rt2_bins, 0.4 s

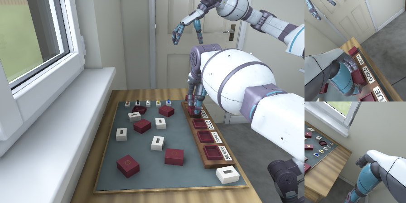R 589 -512 264, 0 0 -100, 100 0 0, 119, tips 21 -14 152, 30 130 154, 6 130 155. L 635 -106 67, 7 7 -99, 3 100 8, 51, tips 22 -22 153, 33 -93 155, 9 -93 155. Base. Camera 843 619 452, -4 -90 -44, -100 5 -1

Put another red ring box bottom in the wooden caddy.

0 128 128 128 128 128 128 0 128 128 128 128 128 128 128 128 128 127 130 123 130 125 131 177 128 128 128 128 128 128 128 128 128 128 128 128
